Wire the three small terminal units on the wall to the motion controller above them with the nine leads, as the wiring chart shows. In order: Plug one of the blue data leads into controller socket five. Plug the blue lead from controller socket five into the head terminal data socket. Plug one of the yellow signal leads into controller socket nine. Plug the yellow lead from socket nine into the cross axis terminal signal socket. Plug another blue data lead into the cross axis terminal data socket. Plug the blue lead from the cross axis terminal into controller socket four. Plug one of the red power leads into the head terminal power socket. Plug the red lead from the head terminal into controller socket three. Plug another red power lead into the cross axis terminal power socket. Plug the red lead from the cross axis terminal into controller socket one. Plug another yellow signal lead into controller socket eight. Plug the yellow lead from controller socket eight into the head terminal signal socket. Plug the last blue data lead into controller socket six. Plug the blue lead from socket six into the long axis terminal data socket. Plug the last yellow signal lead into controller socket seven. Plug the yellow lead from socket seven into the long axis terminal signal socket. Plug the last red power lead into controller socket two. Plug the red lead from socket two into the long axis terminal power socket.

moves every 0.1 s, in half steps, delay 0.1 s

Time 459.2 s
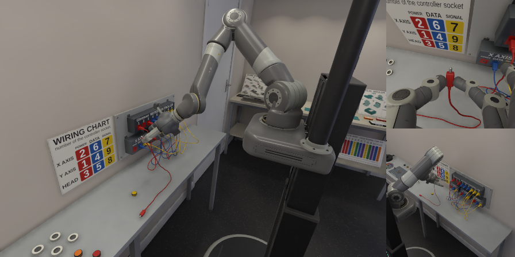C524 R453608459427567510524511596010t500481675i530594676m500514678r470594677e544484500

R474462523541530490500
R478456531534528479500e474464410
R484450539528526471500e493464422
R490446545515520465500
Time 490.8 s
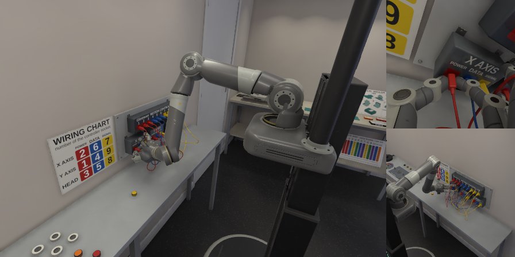C524 R433643490432535564548455575006t500486673i530595676m500515677r470596676e501528478

Rt500519492i500507496m500466481r500507496
Rt500505498i500519489m500487494r500517491
Rt500495502i500521488m500503500r500524485
Rt500494502i500517489m500505500r500520486
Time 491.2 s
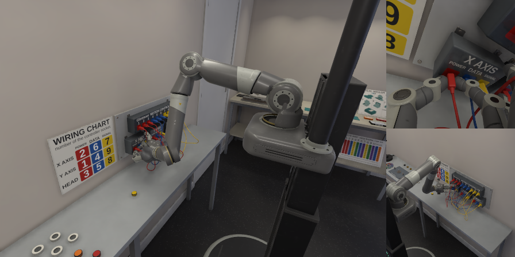C524 R434643490431534564548455575006t500485674i530601673m500514677r470602673e501528478

R495500503t500493503i500514489m500505501r500514489
R497498503t500493503
R505494497494500505500t500492503m500503501
R514488490489500509500t500492503r500501499
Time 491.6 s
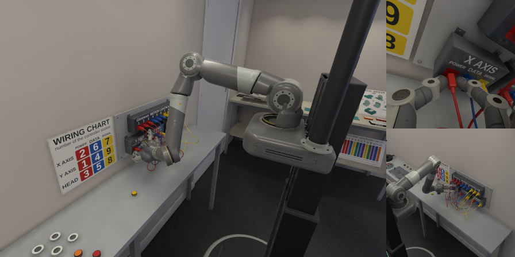C524 R434643490431534564548455575013t500482674i530622659m500518678r470624658e501528478

R522484476484500512500t500496501m500501500
R526480464482500511500t500500499
R523478453482500511500t500502499
R522480442482500511500r500502498e505490506
